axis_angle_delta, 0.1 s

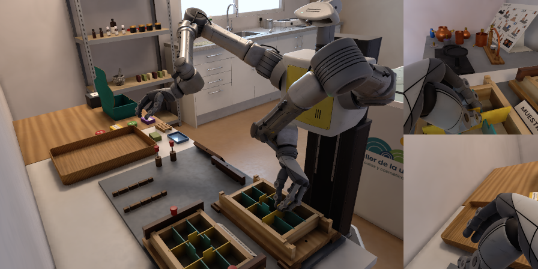R 658 -348 1025, 79 20 -57, 24 -97 0, 30, tips 15 28 134, 25 73 135, 7 74 135, -11 44 71. L 514 228 874, 61 7 -79, 1 -100 -8, 0, tips 17 -42 134, 26 -58 135, 7 -57 136, -11 -47 60. Base. Camera 1069 687 1449, -49 -75 -43, -82 57 -6

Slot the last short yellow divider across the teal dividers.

right position: 0.0 0.0 0.0; gripper: 3.0; thumb: 0.0 0.0 0.0; middle: 0.0 0.0 0.0; ring: 0.0 0.0 0.0
left position: 0.0 0.0 -0.6; rotation: -0.80 0.61 0.01 0.2; thumb: -0.3 -0.9 -0.3; index: -0.1 0.5 -0.1; middle: -0.1 0.4 -0.2; ring: 0.0 0.0 0.0
base: 0.0 0.0 0.0
